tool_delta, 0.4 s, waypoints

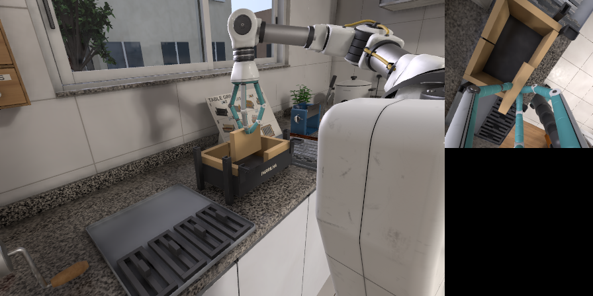R 65 208 690, 2 100 -2, 71 -3 -71, 12, tips 0 -22 199, 5 5 197, -7 5 197. Base. Camera 421, -2 35 94, 100 7 0

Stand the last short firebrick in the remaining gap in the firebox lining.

R498500550501500500488t500525491i498482496m502484496 B500500500
